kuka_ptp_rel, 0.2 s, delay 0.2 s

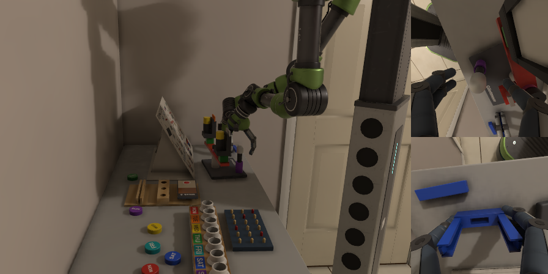R joints -15 20 44 -46 -54 -92, 569 -157 19, 0 0 -100, -65 76 0, 77, tips 0 -48 145, 12 47 147, -12 47 147. L joints -37 -12 100 -31 -67 -117, 378 48 113, -5 -6 -100, 95 31 -6, 83, tips 0 50 145, 12 -50 146, -12 -50 147. Torso joints 803. Base. Camera -334 1276 578, 56 -78 -28, -81 -59 2

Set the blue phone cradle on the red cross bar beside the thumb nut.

R: PTP_REL {A1 -0.07, A2 -1.70, A3 4.79, A4 1.49, A5 -2.24, A6 -2.57}
R: GRIP(60.1)
L: PTP_REL {A1 -0.02, A2 -0.34, A3 2.13, A4 0.35, A5 -1.54, A6 -0.96}
L: GRIP(86.3)
